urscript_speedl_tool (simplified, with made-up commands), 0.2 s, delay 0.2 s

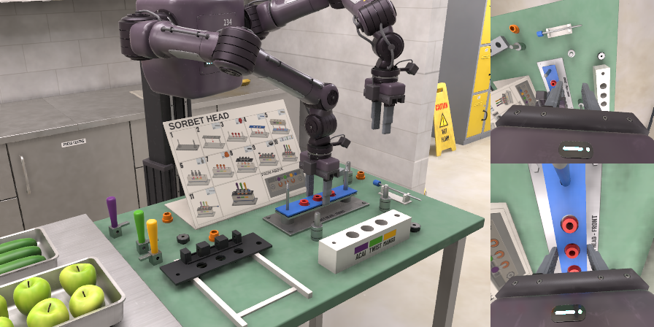R 190 553 1185, 0 100 0, 57 0 -82, 55. L 347 352 1174, 0 100 0, 34 0 -94, 36. Base. Camera 604, -1 36 93, 100 2 0

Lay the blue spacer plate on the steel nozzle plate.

right: speedl(in_tool([0.000, 0.000, 0.000, 0.00, 0.00, 0.00]), a=5)
right: rq_move(97)
left: speedl(in_tool([0.000, 0.000, 0.000, 0.00, 0.00, 0.00]), a=5)
left: rq_move(171)
set_base([0.000, 0.000, 0.00])
